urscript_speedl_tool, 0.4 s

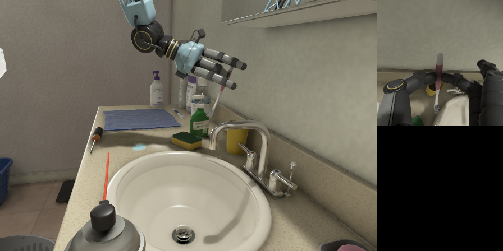R 124 81 758, 90 43 -3, 8 -24 -97, 6, tips 0 -18 157, 30 95 176, 0 11 160, -30 95 176. Camera 323, 1 30 95, 100 -4 0

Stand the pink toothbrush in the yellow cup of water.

speedl(in_tool([0.065, 0.041, 0.127, -0.32, 0.14, 0.45]), a=5)
rq_move(255)
set_thumb([0.000, 0.000, 0.000])
set_index([0.000, 0.000, 0.000])
set_middle([0.000, 0.000, 0.000])
set_ring([0.000, 0.000, 0.000])
